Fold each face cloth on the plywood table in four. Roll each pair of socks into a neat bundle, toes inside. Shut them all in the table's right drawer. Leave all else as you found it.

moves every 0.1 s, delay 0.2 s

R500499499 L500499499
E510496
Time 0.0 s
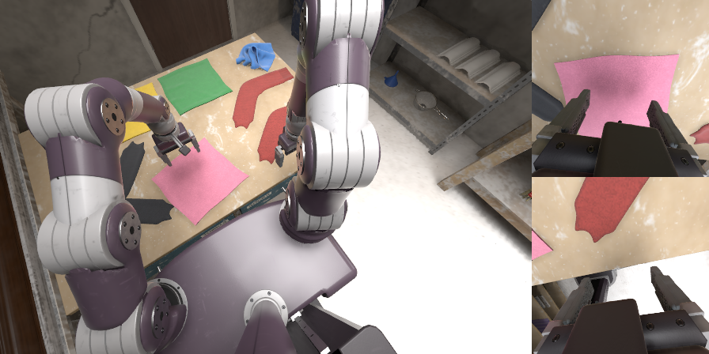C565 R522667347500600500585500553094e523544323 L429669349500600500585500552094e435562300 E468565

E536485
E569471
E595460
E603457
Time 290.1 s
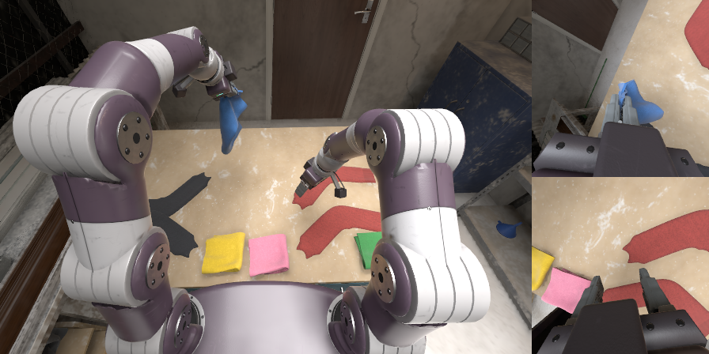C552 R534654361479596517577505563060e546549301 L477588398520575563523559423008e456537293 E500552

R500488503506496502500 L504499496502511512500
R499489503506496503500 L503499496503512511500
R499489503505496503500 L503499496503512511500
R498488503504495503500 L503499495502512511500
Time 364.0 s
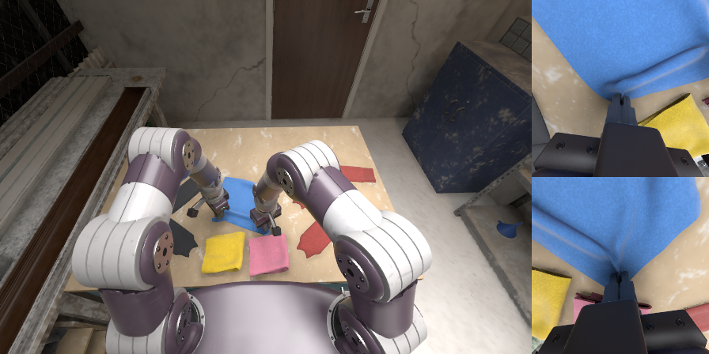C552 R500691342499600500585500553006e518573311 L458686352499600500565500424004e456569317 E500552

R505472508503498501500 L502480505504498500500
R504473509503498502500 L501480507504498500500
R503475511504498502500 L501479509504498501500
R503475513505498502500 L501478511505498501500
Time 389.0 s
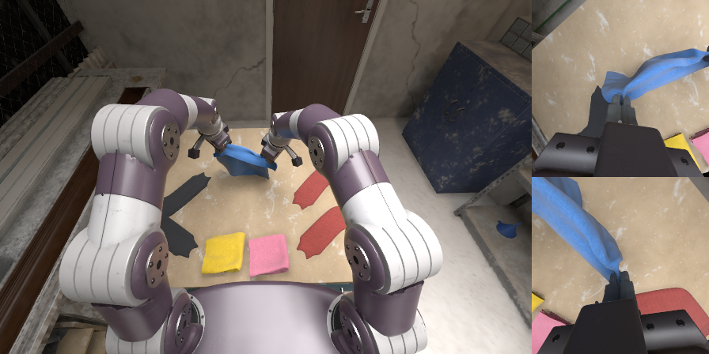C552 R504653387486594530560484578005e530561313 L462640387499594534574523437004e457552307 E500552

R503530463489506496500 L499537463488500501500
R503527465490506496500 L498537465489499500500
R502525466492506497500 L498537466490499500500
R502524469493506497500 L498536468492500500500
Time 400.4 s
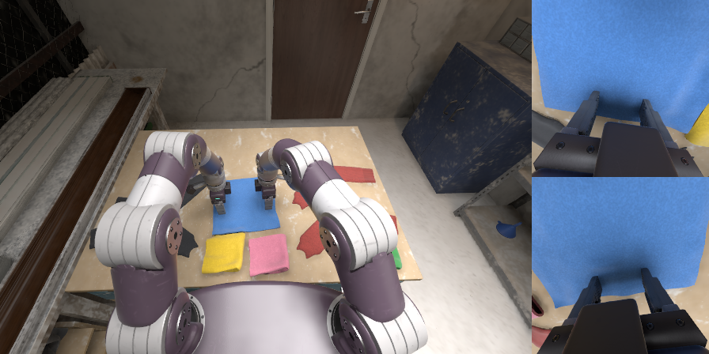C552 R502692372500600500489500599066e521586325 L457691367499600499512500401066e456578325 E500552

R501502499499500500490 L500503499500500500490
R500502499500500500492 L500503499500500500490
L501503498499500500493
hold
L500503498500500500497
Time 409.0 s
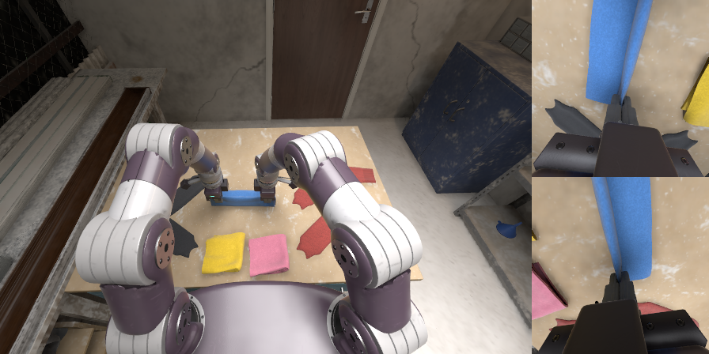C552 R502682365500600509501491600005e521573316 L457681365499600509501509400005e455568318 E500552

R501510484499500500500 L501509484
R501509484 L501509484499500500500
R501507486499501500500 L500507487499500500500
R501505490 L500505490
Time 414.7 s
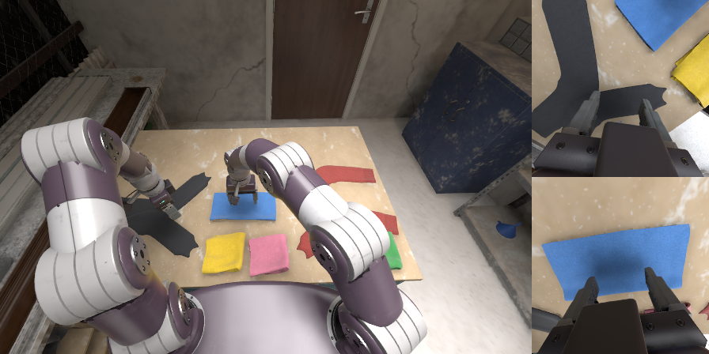C552 R480682364501600499600499504076e509582318 L422667348508600505558499418064e434556304 E500552

R501513499500501500503
R501511499
R501507499501500500494
R501504499
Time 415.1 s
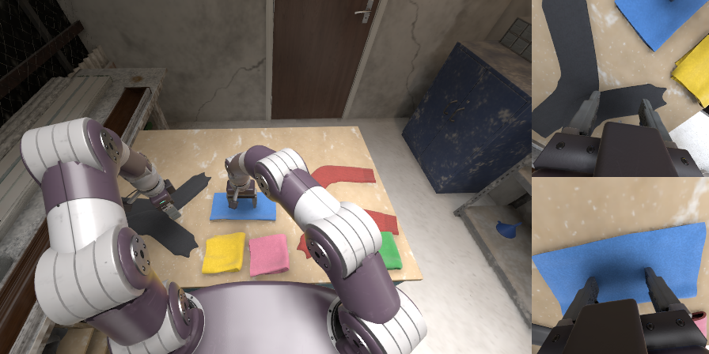C552 R479690364500600499600500499080e508587319 L422667348508600505558499418064e434556304 E500552

hold
hold
hold
hold
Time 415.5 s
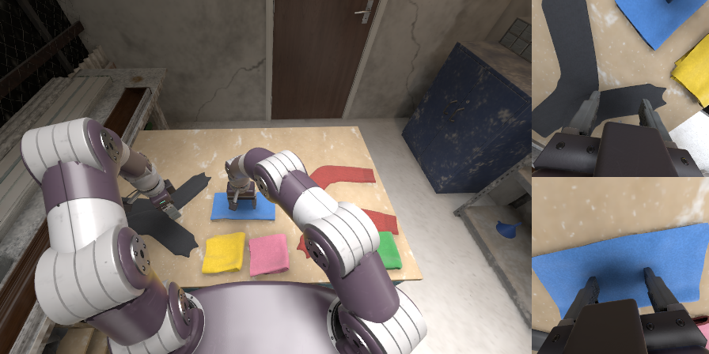C552 R479691365500600500600500499074e508589320 L422667348508600505558499418064e434556304 E500552

R501503499499500500490
R501503499499500500490
R501503499500500500490
R502503498500500500494
hold
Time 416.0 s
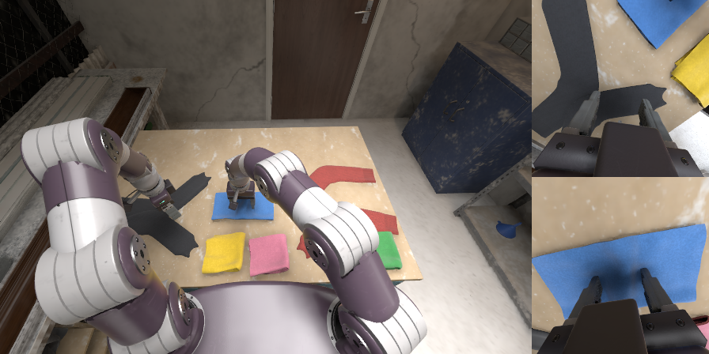C552 R479691365500600499600500499064e508589320 L422667348508600505558499418064e434556304 E500552

R502503498500500500497
hold
hold
R502503498500500500490
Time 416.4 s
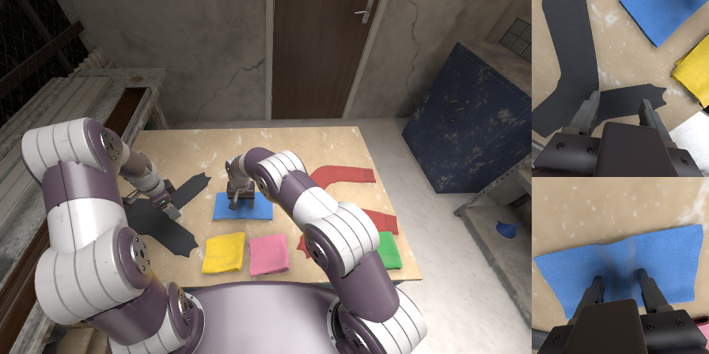C552 R479691365500600500600500499056e508589320 L422667348508600505558499418064e434556304 E500552

R502503498500500500490
R502503498499500500496
hold
hold
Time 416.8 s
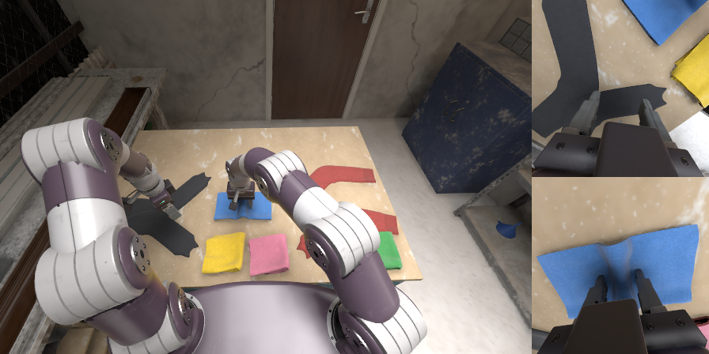C552 R479691365500600500600500499043e508589320 L422667348508600505558499418064e434556304 E500552

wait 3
R502503498500500499490
R502503498500500499490
R501503498500500500495
hold
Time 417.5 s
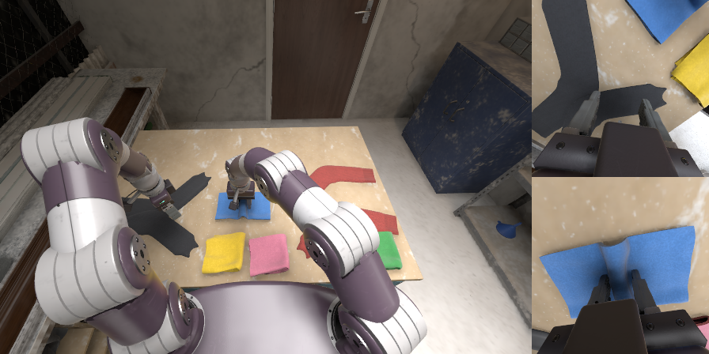C552 R479691365500600500600500499034e508589320 L422667348508600505558499418064e434556304 E500552

R502503498500500500497
hold
hold
hold
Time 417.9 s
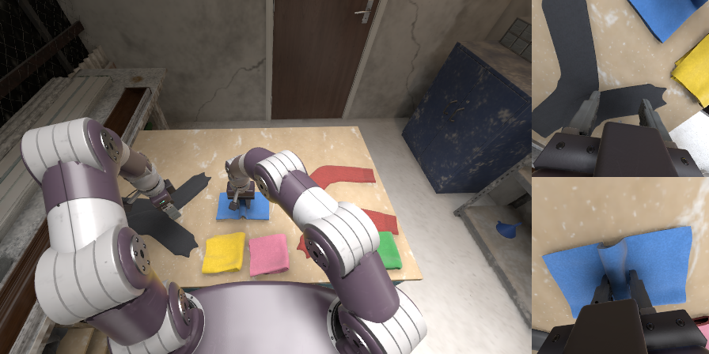C552 R479691365500600500600500499030e508589320 L422667348508600505558499418064e434556304 E500552

R502503498499500500490
R502503498499500500490
R502503498500500500490
R502503498500500500490
R501503498500500499492
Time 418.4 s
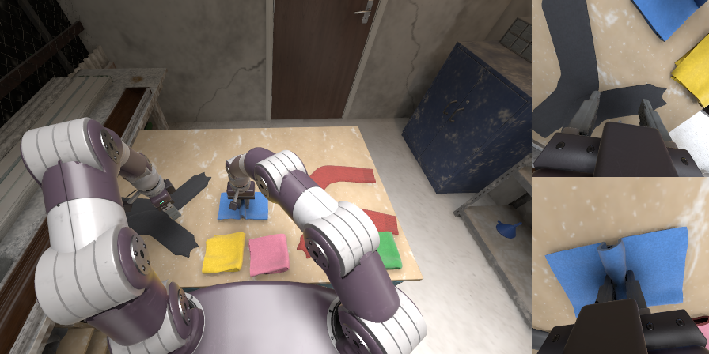C552 R479691365500600500600500499021e508589320 L422667348508600505558499418064e434556304 E500552

R501503498500500499492
R501503498500500500493
R502503498499500500493
R502503498499500500493
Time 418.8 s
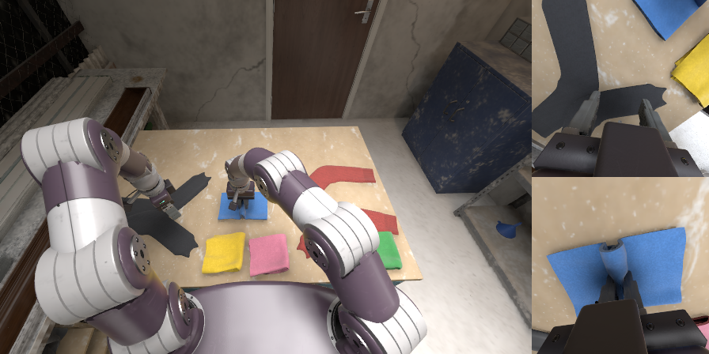C552 R479691365500600500600500499015e508589320 L422667348508600505558499418064e434556304 E500552

hold
hold
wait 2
R502498498500500501500
R502493498
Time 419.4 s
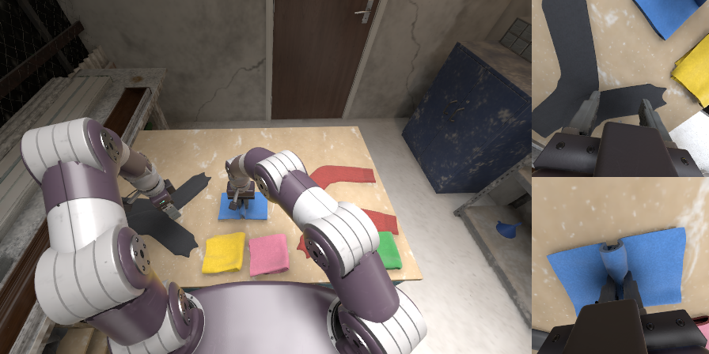C552 R479691365500600500600500499014e508589320 L422667348508600505558499418064e434556304 E500552

R502486498500500502500
R501480499500500503500
R501477499500500504500
R500478499500500504500
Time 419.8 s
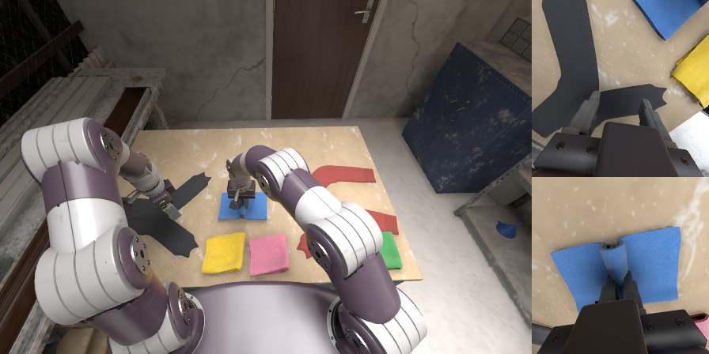C552 R479688364498600500600502499014e509586319 L422667348508600505558499418064e434556304 E500552

R497478499500500506500
R495478499499500509500
R492477499499500510500
R489478498500500510500
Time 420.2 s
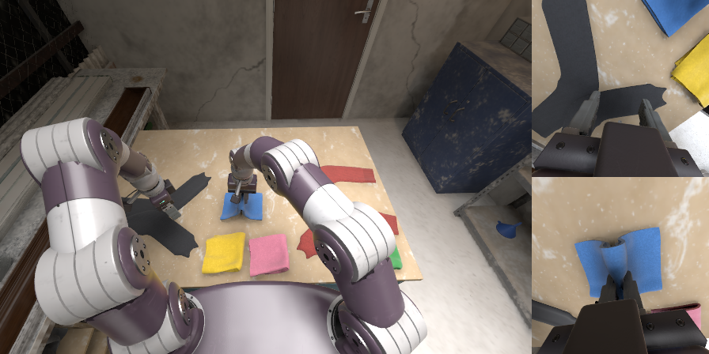C552 R478679364491600500600509499014e512578317 L422667348508600505558499418064e434556304 E500552

R487480498500500510500
R486482498500500510500
R484485498500500511500
R483488498500500511500e504501497 Le500501502
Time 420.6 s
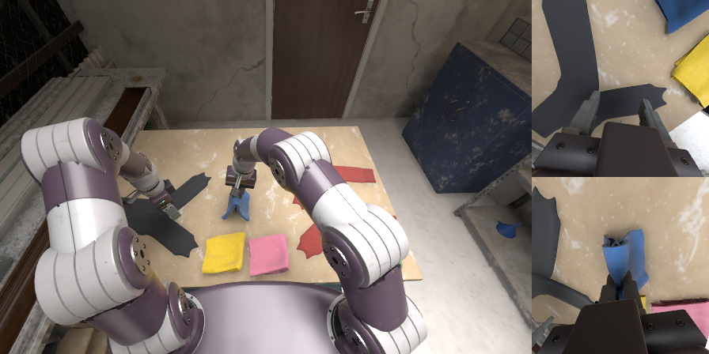C552 R474670364476597500597524499014e515572315 L422667348508600505558499418064e434556304 E500552

R481490498500500511500
R479492497499500510494
R481493498500500508494
R487496498500500506495
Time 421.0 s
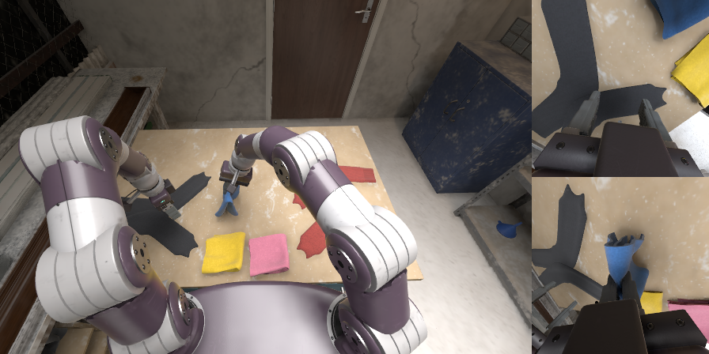C552 R466664364462592500592538499011e516571314 L422667348508600505558499418064e434555304 E500552

R494498499500500504500
R499499499
hold
hold
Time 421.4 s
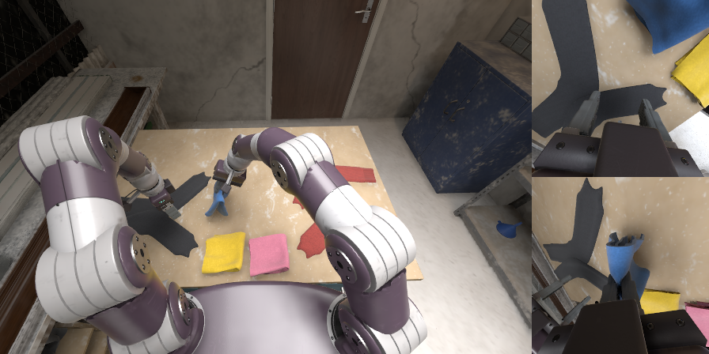C552 R460662363454589500589546499011e516572313 L422667348508600505558499418064e434555304 E500552

hold
hold
hold
hold
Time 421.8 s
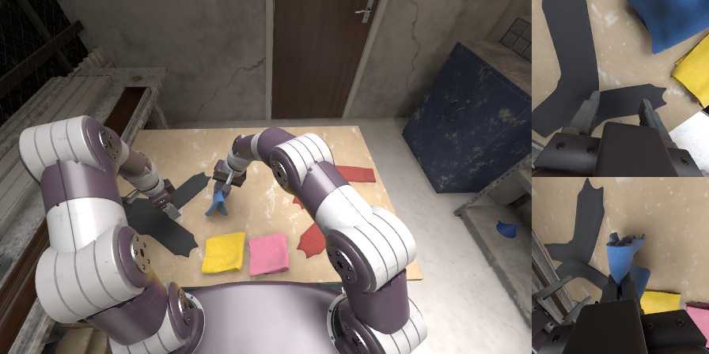C552 R459662363453588500588547499011e516572313 L422667348508600505558499418064e434555304 E500552

hold
hold
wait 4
R501502499500500501500
R501507499
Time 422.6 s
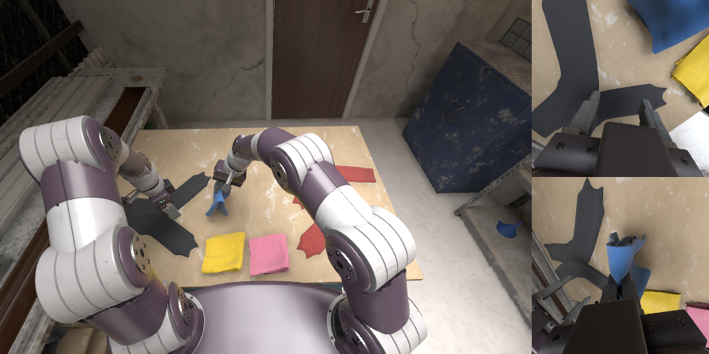C552 R459662363453588500588547499011e516572313 L422667348508600505558499418064e434555304 E500552

R502510499500500502500
R503511499500500503500
R504509499500500503500
R506506499
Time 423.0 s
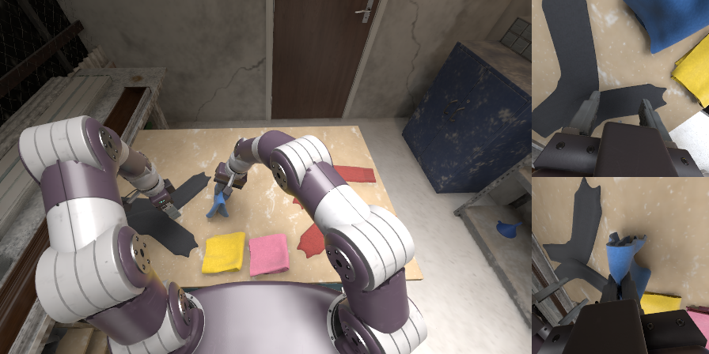C552 R460666363452588500588548499011e516574314 L422667348508600505558499418064e434555304 E500552

R509503499501501502500
R512502499500501502500
R515501499500500502500
R516500499
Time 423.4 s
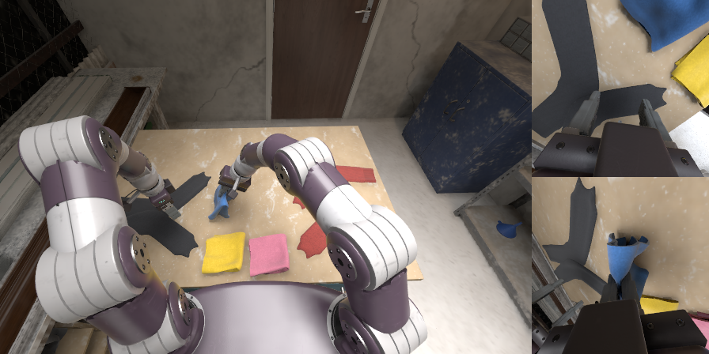C552 R463669363449586501586551499011e517575315 L422667348508600505558499418064e434555304 E500552

R514500499500500501500
R511499499
R507499499
hold
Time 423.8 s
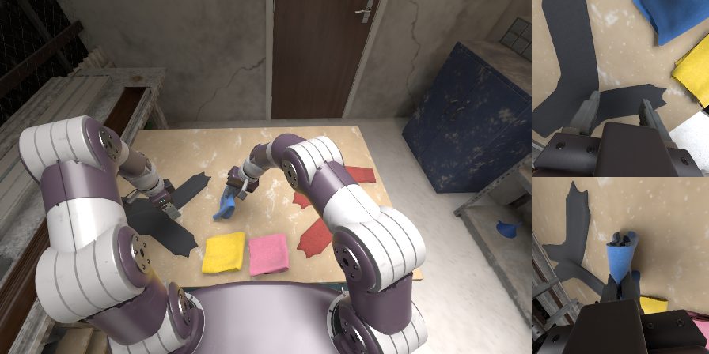C552 R468669363447585500585553499011e521575315 L421667348508600505558499418064e434555304 E500552

hold
R500499499500500501500
hold
hold
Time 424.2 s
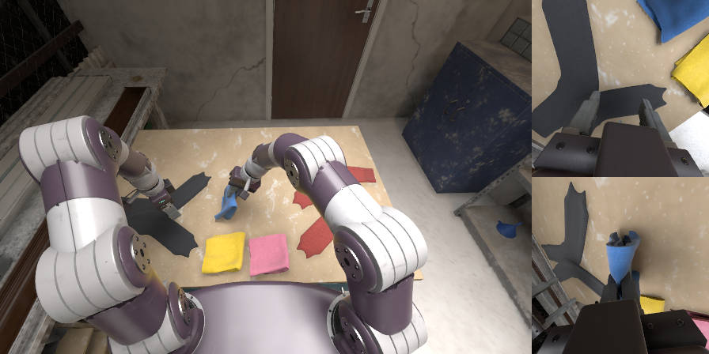C552 R469669363448585500585552499011e522574315 L422667348508600505558499418064e434555304 E500552

hold
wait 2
R505499499
R509500499
R512502499500500501500
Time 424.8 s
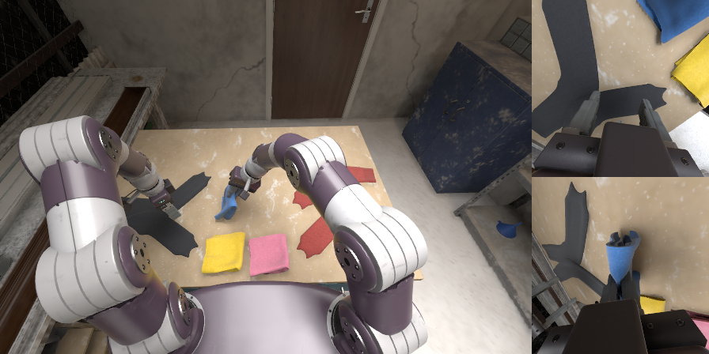C552 R469669363447585500585553499011e522575315 L422667348508600505558499418064e434555304 E500552

R515503499
R515504499500500501500
R515505499500500501500
R515506499500500501500
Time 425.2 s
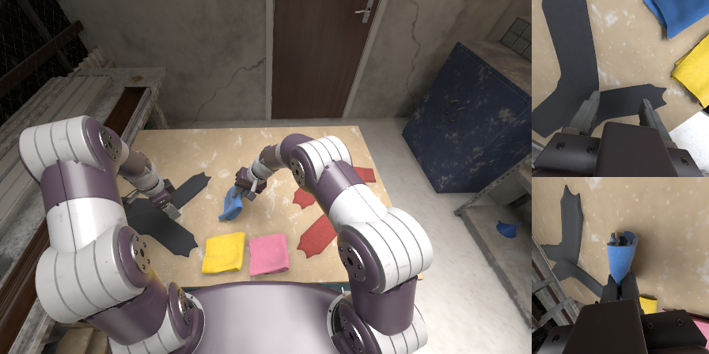C552 R475671363446584500584554499011e524575315 L422667348508600505558499418064e434555304 E500552

R514507499500500501500
R513508499500500501500
R512509499500500501500
R511508499500500501500
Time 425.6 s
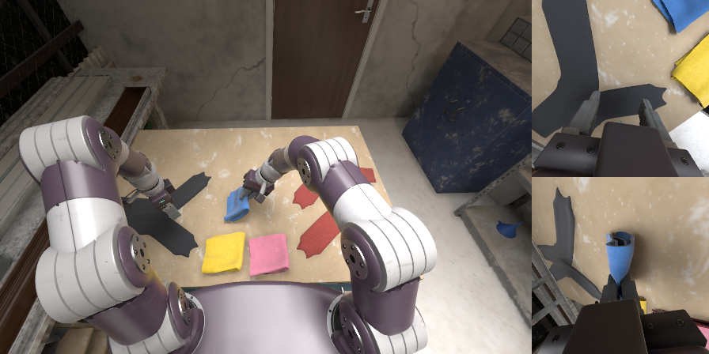C552 R481674363445584500584555499011e528576316 L421667348508600505558499418064e434555304 E500552

R508506499
hold
hold
hold
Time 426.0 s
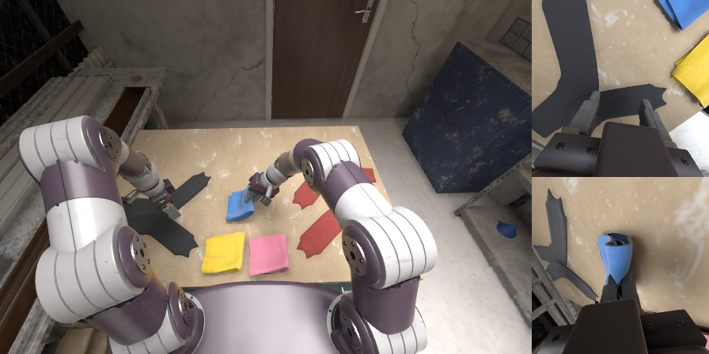C552 R484677363444583500583556499011e530578317 L421667348508600505558499418064e434555304 E500552

hold
R501499499
R502500499500500501500
R504502499
R507505499
R509507499500500501500
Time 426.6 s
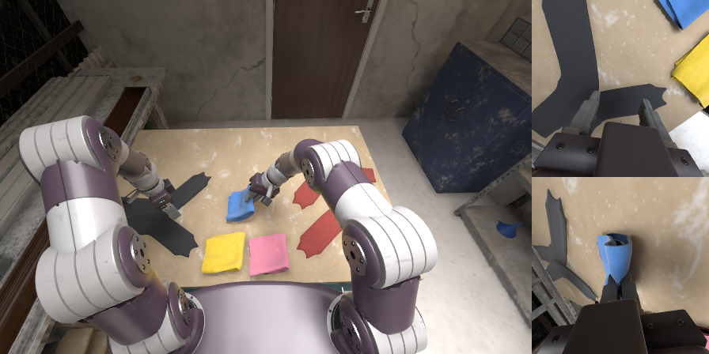C552 R485678363444583500583556499011e530578318 L421667348508600505558499418064e434555304 E500552

R510508499
R511509499500500501500
R511509499
R511509499
